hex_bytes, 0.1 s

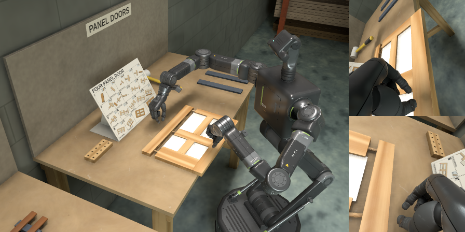R -61 1040 1472, 16 98 -8, -77 7 -64, 4, tips 15 33 125, 16 60 126, 6 44 74, -10 40 66, -22 39 60. L 203 1033 1273, -21 98 7, -11 5 -99, 3, tips 15 -34 124, 15 -61 126, 7 -43 74, -10 -40 66, -22 -39 59. Base. Camera 1100, 1 57 82, 100 -1 0

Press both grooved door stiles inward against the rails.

7FD7F380B7FC83C717F6280080080080080080080080080080080080080080080086B7AD80A80A7F78E4F62800800800800800800800800800800800800800800800800800800
